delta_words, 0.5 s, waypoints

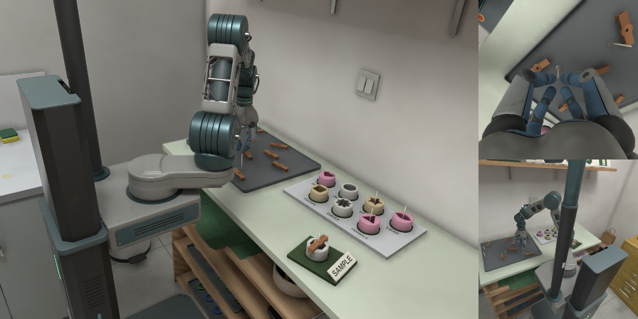R 31 608 1262, 0 100 0, 79 0 62, 19, tips 0 -19 157, 19 0 157, 0 19 158, -19 0 157. Base. Camera 713, 1 47 88, 100 -3 0

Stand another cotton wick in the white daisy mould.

R right 1 down 19 open 1t500500500i500500500m500499500r501500500 B500500500
